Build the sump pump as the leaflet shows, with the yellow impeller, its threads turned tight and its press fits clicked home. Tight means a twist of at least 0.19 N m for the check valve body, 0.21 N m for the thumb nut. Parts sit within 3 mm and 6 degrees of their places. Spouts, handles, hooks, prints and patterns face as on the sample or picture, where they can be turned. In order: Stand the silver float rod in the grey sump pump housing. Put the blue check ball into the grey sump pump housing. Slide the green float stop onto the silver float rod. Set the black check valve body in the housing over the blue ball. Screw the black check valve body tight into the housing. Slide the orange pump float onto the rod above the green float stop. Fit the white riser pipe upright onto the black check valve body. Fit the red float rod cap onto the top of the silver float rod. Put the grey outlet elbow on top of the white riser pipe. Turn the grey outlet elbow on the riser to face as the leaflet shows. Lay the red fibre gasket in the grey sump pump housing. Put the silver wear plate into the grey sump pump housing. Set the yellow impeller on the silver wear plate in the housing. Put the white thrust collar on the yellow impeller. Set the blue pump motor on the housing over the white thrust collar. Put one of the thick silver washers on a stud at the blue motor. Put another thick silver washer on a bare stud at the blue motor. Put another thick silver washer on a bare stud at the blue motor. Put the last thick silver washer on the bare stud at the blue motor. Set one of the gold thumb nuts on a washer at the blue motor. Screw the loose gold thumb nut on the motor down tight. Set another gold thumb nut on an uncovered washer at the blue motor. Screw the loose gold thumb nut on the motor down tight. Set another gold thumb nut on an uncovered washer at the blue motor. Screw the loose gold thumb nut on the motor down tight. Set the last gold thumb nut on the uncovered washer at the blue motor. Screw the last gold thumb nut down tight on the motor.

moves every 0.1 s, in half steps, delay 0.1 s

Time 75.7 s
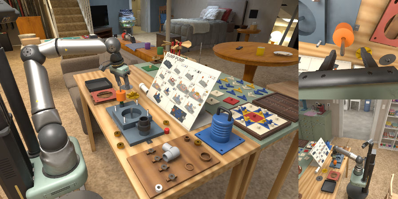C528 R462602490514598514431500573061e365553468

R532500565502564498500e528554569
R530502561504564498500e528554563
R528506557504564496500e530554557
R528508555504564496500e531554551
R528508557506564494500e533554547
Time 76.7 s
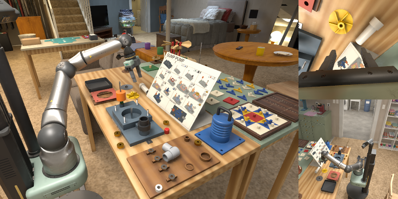C528 R479605523528596495545492589061e383582497

R530536559512562486500e538526515
R528542557512560486500e536524511
R521550545510550488500e524526511
R513548524508538490500e510530512
R506532512504520494500e500520508
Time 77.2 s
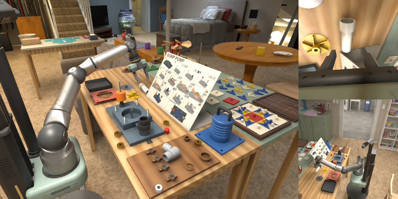C528 R486616538534593486583477550061e393591502

hold
hold
hold
R500516498500500500484
R502530498500502500500e490504500
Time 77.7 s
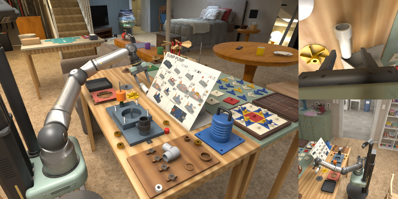C528 R487620539535593485587474542061e393594503

R502534500e490498498
R504530498e492500500
R504532500
R502530498
R502516498
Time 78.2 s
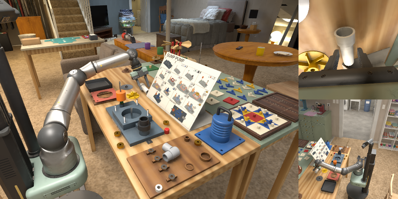C528 R488628539535593485587474542045e392595503

hold
hold
hold
R500500500500500500460
R500500500500500500460
R500500500500500500463
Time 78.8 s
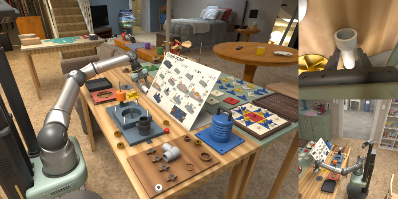C528 R488630539535593485587474542037e391596504

hold
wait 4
R500474500
R500446500
R500422492504502498500
R501416480506504496500
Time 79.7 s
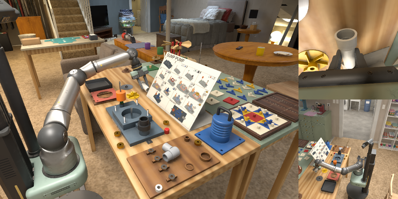C528 R488625539535593485587474542031e393593503

R501428450514510490500
R504450420522514487500
R503464406526518485500
R505472404530520485500e439476480
R505476402534522485500e445478478
